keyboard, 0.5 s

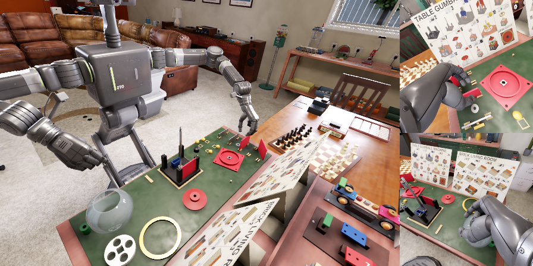R -286 439 434, 35 84 42, 78 -1 -63, 14, tips 15 26 124, 15 68 126, 6 43 74, -10 41 66, -21 39 59. L 268 553 779, -19 96 -20, -72 0 70, 30, tips 15 -24 124, 24 -69 125, 6 -69 125, -10 -40 66, -21 -39 60. Base. Camera 680, 4 59 80, 100 -7 0

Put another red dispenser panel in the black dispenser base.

L> d18 f15 w13 q1 x1
